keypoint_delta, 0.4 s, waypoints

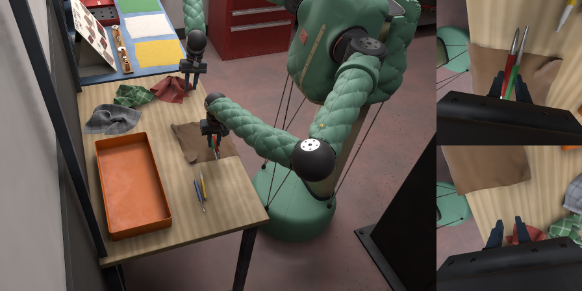R -69 1029 1349, -11 97 -22, -94 -17 -30, 26. L 40 1111 1087, 0 100 -1, -98 0 -21, 24. Base. Camera 2011, 4 72 70, 100 -5 0

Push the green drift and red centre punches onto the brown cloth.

R500500500 L494500553523500505475500498 B500500500
